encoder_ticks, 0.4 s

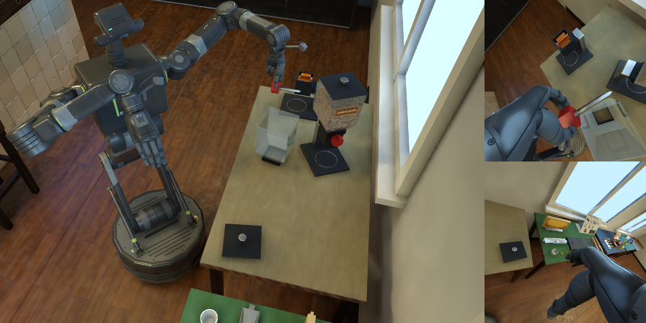R joints 115 29 -73 104 -98 103 -107, 426 -69 1298, 0 -1 -100, 100 0 0, 96, tips 15 -12 123, 21 106 124, 4 106 125, -13 107 122, -28 104 102. L joints 57 114 -47 105 100 -103 129, 229 568 1153, 34 -37 -87, 59 -63 50, 37, tips 15 -21 124, 24 -73 125, 7 -74 125, -10 -42 56, -22 -42 51. Torso joints 367. Base. Camera 1258 -318 2193, -54 38 -75, 56 83 2
3358,2374,1212,3233,936,3219,830,96,15,-12,123,21,106,124,4,106,125,-13,107,122,-28,104,102,2698,3348,1516,3248,3191,876,3518,37,15,-21,124,24,-73,125,7,-74,125,-10,-42,56,-22,-42,51,367,0,0,2048

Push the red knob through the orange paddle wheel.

3358,2372,1212,3231,936,3219,831,96,15,-12,123,21,106,124,4,106,125,-13,107,122,-28,104,102,2676,3433,1489,3235,3202,908,3432,23,19,-49,116,22,-59,122,6,-60,120,-11,-42,56,-22,-42,51,367,0,0,2048
